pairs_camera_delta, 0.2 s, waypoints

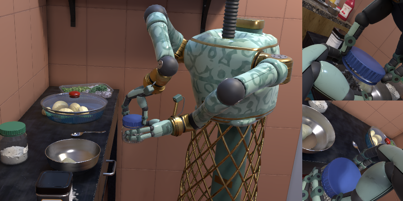R -48 53 1086, -6 95 32, -77 -24 59, 56, tips 14 6 104, 18 75 105, 3 72 105. L -54 85 1099, -96 3 28, 26 -29 92, 61, tips 14 -9 104, 17 -83 106, 3 -82 105. Camera 559, 6 -95 -31

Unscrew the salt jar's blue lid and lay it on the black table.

R: position x=-1 y=-1 z=+1 rotation rx=+1.3 ry=-21.8 rz=-7.3 grip=-14 thumb thumb_x=+1 thumb_y=+33 thumb_z=-7 index index_x=-1 index_y=-23 index_z=-3 middle middle_x=+1 middle_y=-9 middle_z=-1 | L: position x=+0 y=+0 z=+0 rotation rx=-0.2 ry=+3.8 rz=+1.2 grip=-14 thumb thumb_x=+2 thumb_y=-36 thumb_z=-10 index index_x=-1 index_y=+19 index_z=+2 middle middle_x=+0 middle_y=+15 middle_z=-1
